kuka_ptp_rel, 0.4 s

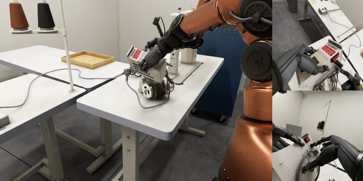R joints 78 20 -13 112 92 82 -111, 246 -570 244, 72 33 -61, 67 -56 50, 53, tips 14 -15 101, 19 65 105, 5 37 63, -8 34 55. L joints -65 76 16 58 119 -37 -12, 286 -514 234, 0 -89 -45, -71 -31 64, 49, tips 17 -11 104, 17 -73 105, 3 -71 105, -11 -69 102. Torso joints 85. Camera 524 257 471, -23 -88 -42, -97 25 1

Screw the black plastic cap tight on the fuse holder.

R: PTP_REL {A1 0.24, A2 -0.07, A3 -0.14, A4 -0.21, A5 -0.25, A6 0.30, A7 0.26}
R: GRIP(56.9)
R: SET_index({index_x 0.5, index_y 3.5, index_z -2.5})
L: GRIP(33.6)
